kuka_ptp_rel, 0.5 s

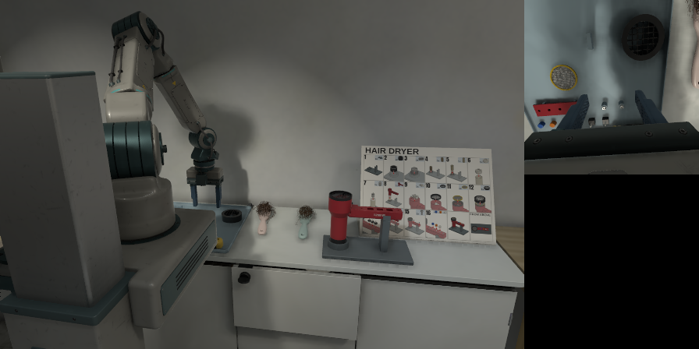R joints -26 48 -28 116 49 28 -40, 508 26 94, 0 0 -100, 2 -100 0, 70. Torso joints 586. Base. Camera -568 -400 557, 93 20 -31, 21 -98 -2

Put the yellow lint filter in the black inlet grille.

PTP_REL {A1 -8.24, A2 7.39, A3 1.62, A4 -6.93, A5 2.91, A6 -0.03, A7 9.17}
